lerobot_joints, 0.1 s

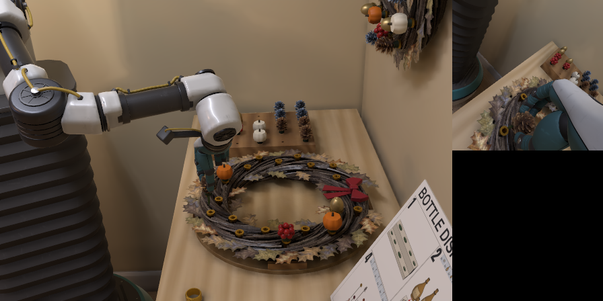R joints 3 68 86 105 -87 -84, 349 -482 106, 0 1 -100, 18 98 1, 28, tips 15 25 124, 24 67 125, 6 69 126, -10 43 56, -22 42 51. Torso joints 416. Base. Camera 30 -1437 721, 31 82 -47, 92 -39 -6
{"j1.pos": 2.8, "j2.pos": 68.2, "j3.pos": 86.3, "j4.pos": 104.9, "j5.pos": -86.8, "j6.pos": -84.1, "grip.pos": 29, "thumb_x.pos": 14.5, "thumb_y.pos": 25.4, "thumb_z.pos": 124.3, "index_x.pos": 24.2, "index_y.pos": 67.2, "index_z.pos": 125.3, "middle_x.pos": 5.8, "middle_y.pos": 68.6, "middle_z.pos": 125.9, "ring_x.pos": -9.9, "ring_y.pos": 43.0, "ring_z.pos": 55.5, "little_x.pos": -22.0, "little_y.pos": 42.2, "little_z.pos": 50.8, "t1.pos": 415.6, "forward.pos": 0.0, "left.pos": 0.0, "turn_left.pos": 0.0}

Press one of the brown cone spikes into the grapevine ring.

{"j1.pos": 3.4, "j2.pos": 67.0, "j3.pos": 85.5, "j4.pos": 103.8, "j5.pos": -87.4, "j6.pos": -84.4, "grip.pos": 12, "thumb_x.pos": 14.8, "thumb_y.pos": 36.8, "thumb_z.pos": 122.0, "index_x.pos": 23.5, "index_y.pos": 62.2, "index_z.pos": 124.2, "middle_x.pos": 5.8, "middle_y.pos": 62.4, "middle_z.pos": 124.2, "ring_x.pos": -10.0, "ring_y.pos": 43.3, "ring_z.pos": 55.1, "little_x.pos": -21.6, "little_y.pos": 42.3, "little_z.pos": 51.0, "t1.pos": 415.6, "forward.pos": -0.1, "left.pos": 0.0, "turn_left.pos": 0.0}
